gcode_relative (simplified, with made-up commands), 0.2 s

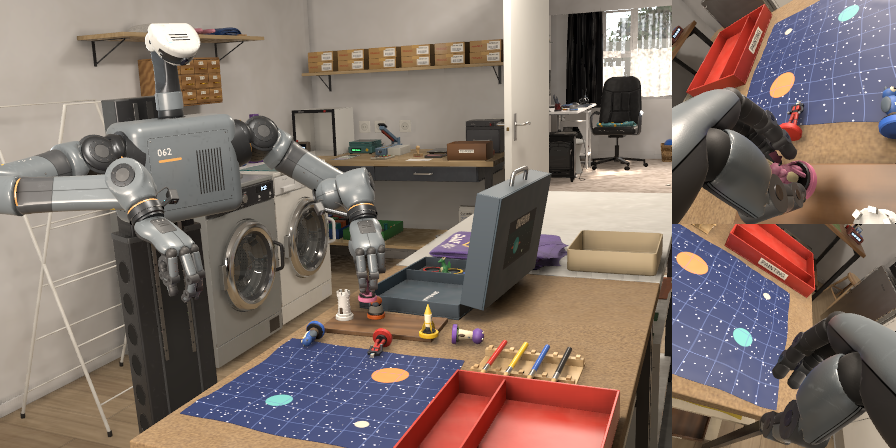R 563 -297 183, 1 -1 -100, 99 16 1, 34, tips 17 21 124, 26 72 125, 6 72 125, -13 40 67. L 575 119 106, 0 1 -100, -88 48 0, 24, tips 17 -26 123, 25 -66 124, 6 -67 124, -13 -40 61. Base. Camera 1761 -885 546, -77 61 -19, 63 78 -5

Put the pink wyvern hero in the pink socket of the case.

T1 G91 G1 X0.0 Y0.0 Z0.0 A0.0 B0.0 C0.0 S34.1
T2 G91 G1 X-4.3 Y36.1 Z19.4 A0.0 B0.0 C0.0 S9.0
T2 M100 (thumb) 0.2 -2.4 -1.1
T2 M100 (ring) 0.0 0.0 -1.9
